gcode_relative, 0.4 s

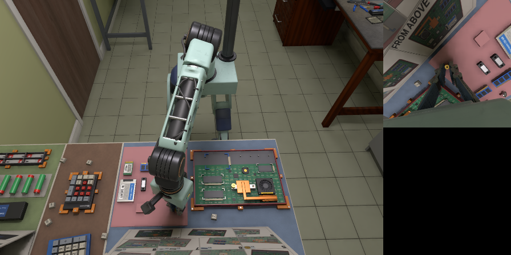R 654 -99 877, 0 1 -100, -50 -87 -1, 13. Base. Camera 922 -45 1648, -60 0 -80, 2 100 -2

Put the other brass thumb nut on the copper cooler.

G91 G1 X0.2 Y0.1 Z2.8 A0.0 B0.0 C0.0 S6.6
